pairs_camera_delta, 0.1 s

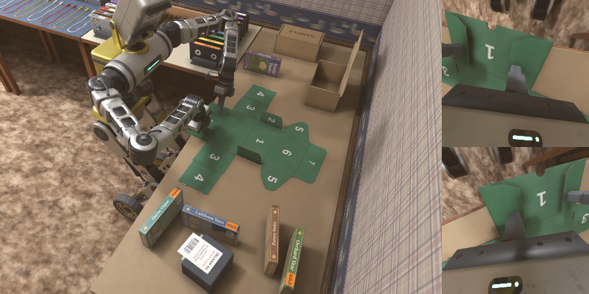R -75 -78 1378, 12 39 91, 46 -84 30, 0. L -6 -174 1466, -20 84 50, 43 -39 82, 0. Base. Camera 1009, 4 -66 -75

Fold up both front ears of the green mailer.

R: position x=+0 y=+1 z=+4 rotation rx=+0.2 ry=-0.2 rz=+0.1 | L: position x=-1 y=+3 z=+2 rotation rx=+0.0 ry=-0.2 rz=+0.2 | base forward=+0 left=+0 turn_left=+0.0
